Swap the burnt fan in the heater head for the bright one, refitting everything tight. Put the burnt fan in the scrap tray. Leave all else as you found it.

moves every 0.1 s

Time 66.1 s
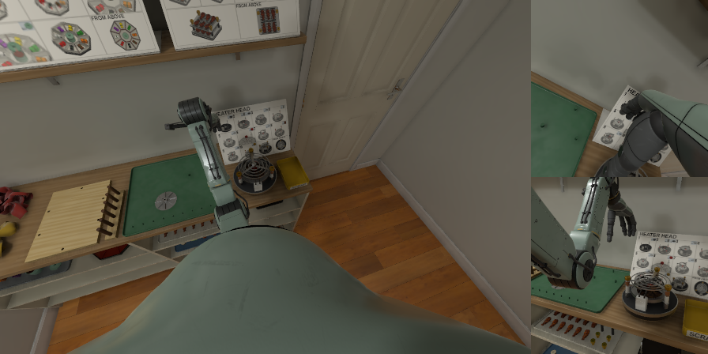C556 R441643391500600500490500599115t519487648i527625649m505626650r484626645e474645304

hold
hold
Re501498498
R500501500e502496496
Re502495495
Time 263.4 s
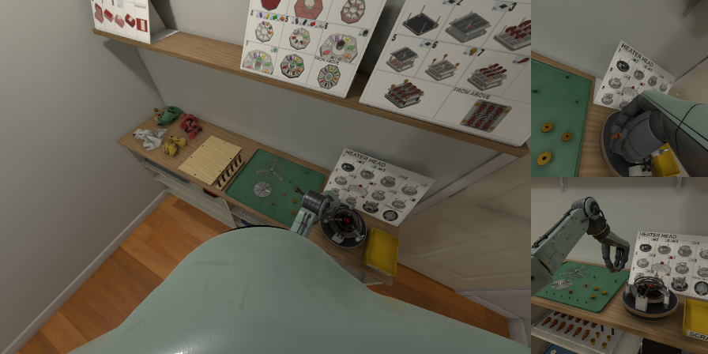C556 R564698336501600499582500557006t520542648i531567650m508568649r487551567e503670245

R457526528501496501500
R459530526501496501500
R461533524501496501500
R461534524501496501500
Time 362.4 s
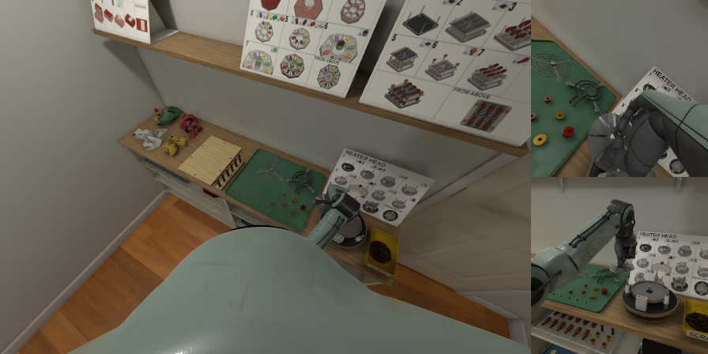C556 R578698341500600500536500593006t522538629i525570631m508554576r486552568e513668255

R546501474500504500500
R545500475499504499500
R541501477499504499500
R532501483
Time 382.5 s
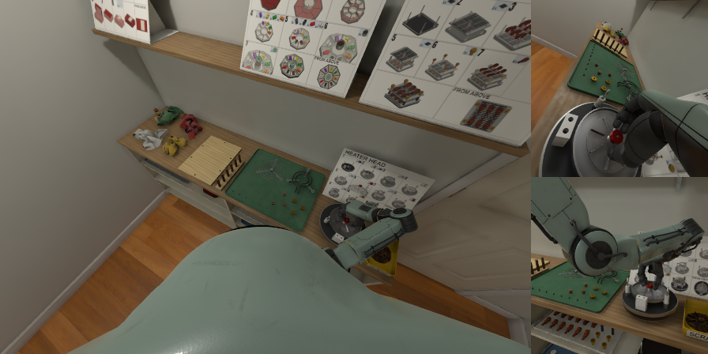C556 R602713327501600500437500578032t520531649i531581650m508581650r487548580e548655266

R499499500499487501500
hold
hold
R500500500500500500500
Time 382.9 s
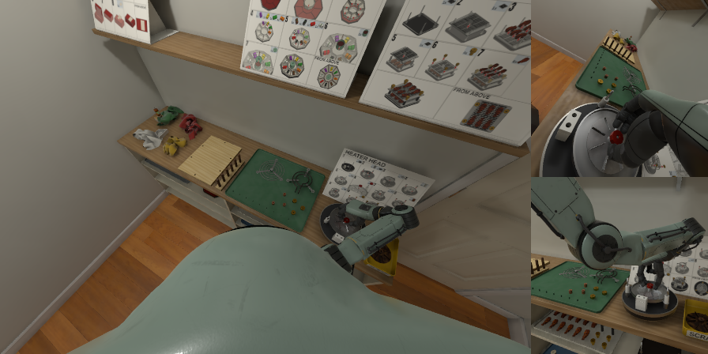C556 R602713327500600500431500573032t520531649i531581650m508581650r487548580e551653269

hold
hold
Rt500502500i500499500m500498500
Rt500505500i500495500m500495500
Rt500505500m500494500
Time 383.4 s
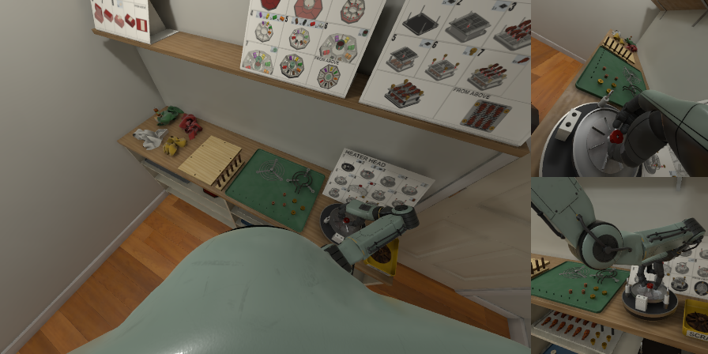C556 R602713327500600500431500573028t520533649i531580650m508579650r487548580e551653269

R500500499500501500500t500505500i500495500m500494500
Rt500499500i500495500m500494500
Rt500499500i500495500m500498500
Rt500506498i499498499m500498498r500500499
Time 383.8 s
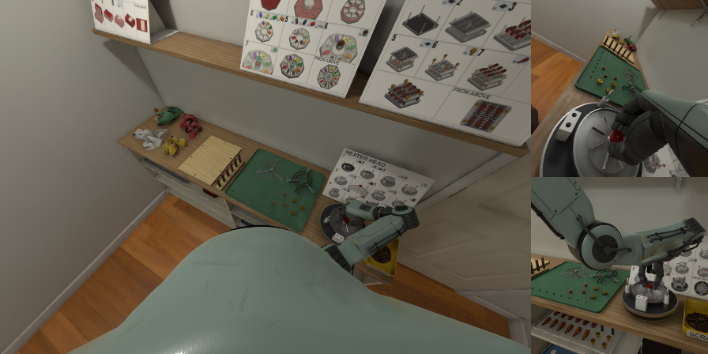C556 R602713327500600500432500573022t519534649i531575650m508574651r487548580e551653269

R500500500500502500500t501512497i499497498m500496497r500500497
R500500500500510500500t501514497i499496498m500494497r500500496
R500499500500519500500t501510498i499496499m500495499
R499499500500528500500r500500497
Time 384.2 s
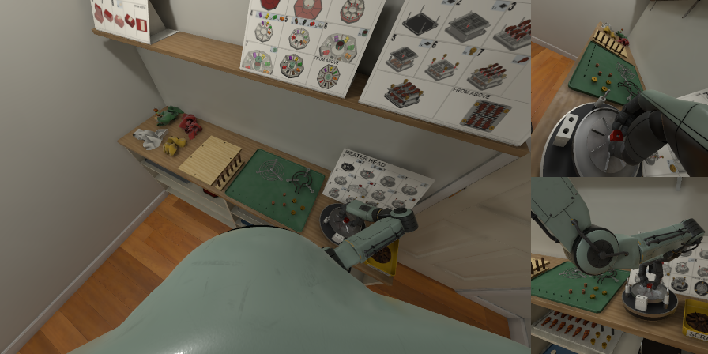C556 R602713327500600500444500583019t519537649i531575650m508574650r487548576e547656266

R499500500500534500500i499495499r500500497
R499500500501536500500t501510497r500500497
R500500500501536499500t501512496i499494498m499495497r500501497
R500500500500536499500t502514496m499494497r500501497
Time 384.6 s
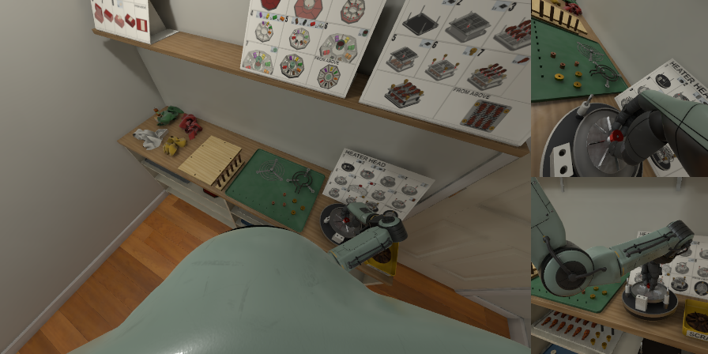C556 R603713327499600500493500600019t519536648i531575650m508574650r487549572e533663259

R500500500500537499500r500501497
R500500500500535499500t501513497r500501497
R500499500500533500500
R500500500500532500500
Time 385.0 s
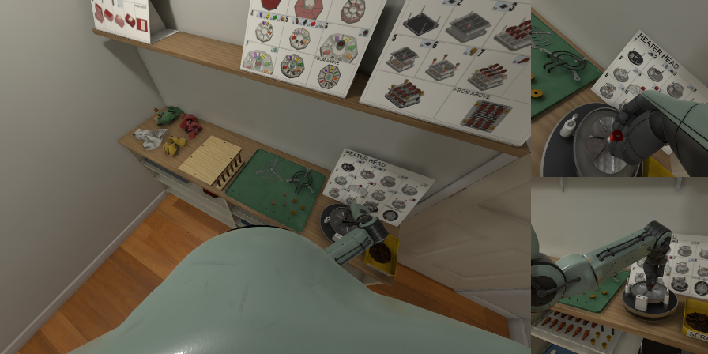C556 R603713327499600500545500589019t519537648i531575650m508573649r487550569e521667254

R500500500500531499500r500502499
R500500500500529499500
R500500500500529499500
R500500500500529500500
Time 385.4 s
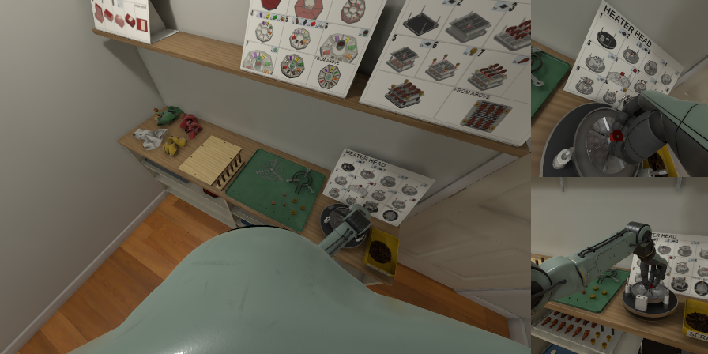C556 R603713327500600500580500560019t519537648i531575650m508573649r487552568e514668253

R500500500500529500500
R500500500500529500500
R500500500500530500500
R500500500499531500500
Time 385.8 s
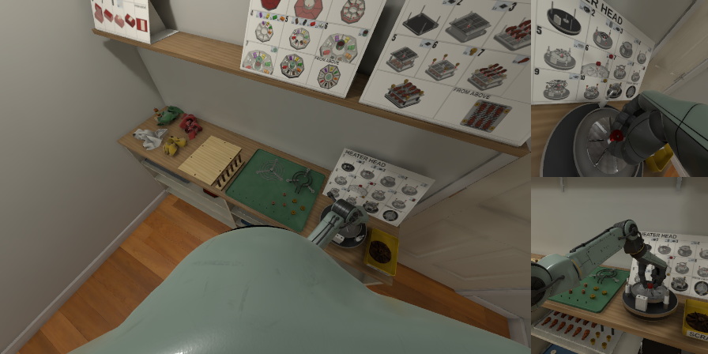C556 R602713327500600501598500519018t519537648i531575650m508573649r487552568e514668256

R500500500499533500500
R500500500500535500500
R500500500500536500500
R501500500499536501500
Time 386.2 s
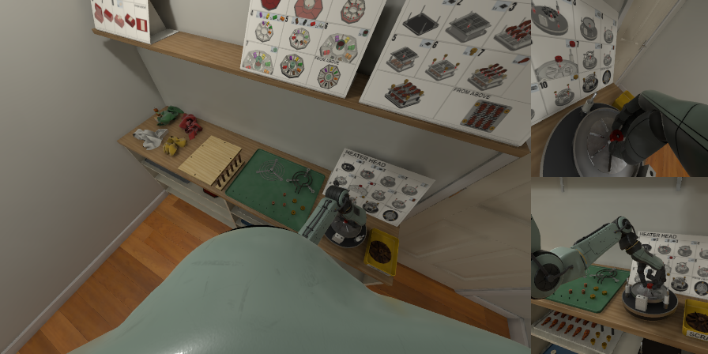C556 R602713327501600501595500467018t519537648i531575650m508573649r487552568e519666265

R501500500499535501500
R500500500499530500500m500496499
R500500500500522500500
R500500500500512501500
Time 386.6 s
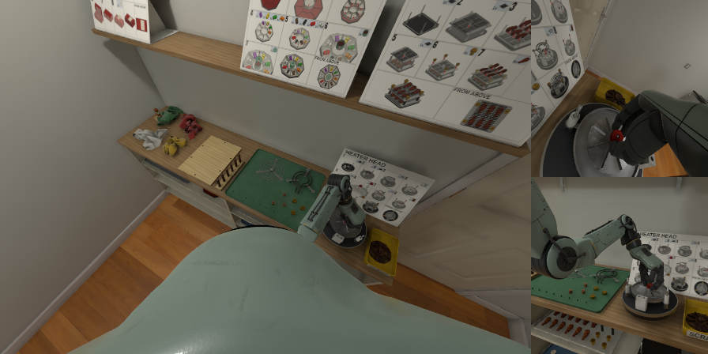C556 R602713327501600500571499430019t519537648i531575650m508573650r487552568e526661276

hold
hold
Rt501509498i499495499m500496499
R500500499500498500500t500503500i500499500m500499500
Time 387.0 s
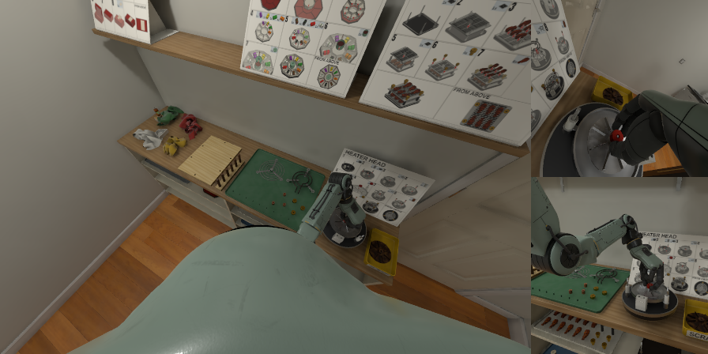C556 R602713327500600500569500427019t519537648i531575650m508573650r487552568e527660277

R500500499500490500500t500499500i500501500m500501500
R500500500500481500500
R500500500500473500500i500501500m500501500
R500500500500466500500t500499500i500501500m500501500
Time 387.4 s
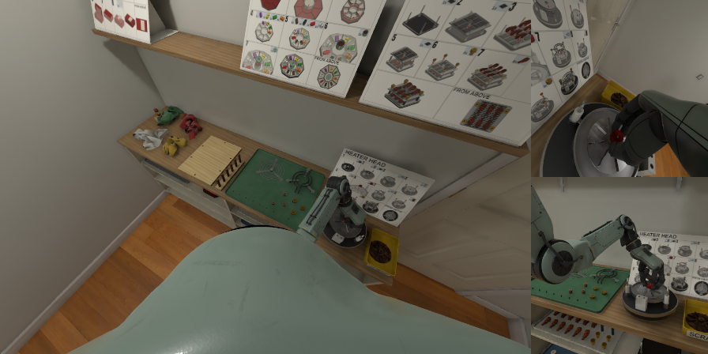C556 R602713327500600499585500448022t519535649i531576650m508575650r487552568e523663271

R500500500501463500500t500497500i500504500m500504500
R500500500501464500500t500495500i500505500m500507500r500498504
R500500499501465500500r500497507
R500500499501466500500t501499500r500497508
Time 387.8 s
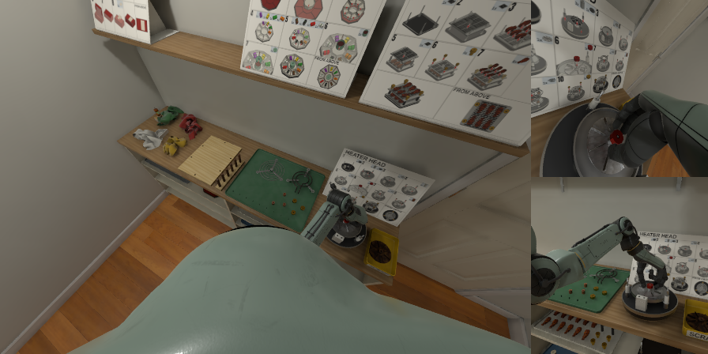C556 R603713327499600499600501500032t519530649i531581650m508581650r487550571e516667259

R500500500501468499500m501500500r500499507
R500500500501470499500r500500505
R499500500501471500500r500500503
R500500500501471500500
